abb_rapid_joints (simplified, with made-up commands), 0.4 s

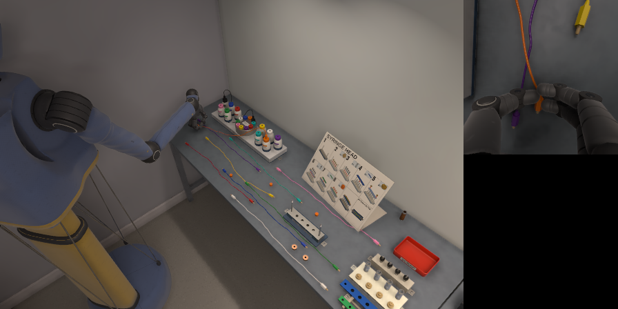R joints 27 4 15 70 -32 -98 -135, 862 -370 11, 0 -1 -100, -88 48 -1, 0, tips 0 -13 160, 15 3 158, -15 12 160. Torso joints 926. Base. Camera -709 -1126 1402, 67 24 -70, 23 -97 -10
MoveAbsJ [27.0,3.7,15.1,70.3,-31.9,-97.9,-134.8], v10, fine, tool0;
g_MoveTo 0.0;
Set_thumb [0.0,-13.2,160.3];
Set_index [15.2,2.6,157.6];
Set_middle [-15.2,11.6,160.4];
Set_torso [925.6];
Set_base [0.0,0.0,0.0];

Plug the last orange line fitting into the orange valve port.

MoveAbsJ [26.2,12.3,-0.3,76.7,-31.3,-97.7,-127.7], v200, fine, tool0;
Set_thumb [0.0,10.8,142.3];
Set_index [15.2,-9.4,149.6];
Set_middle [-15.2,-10.3,148.7];
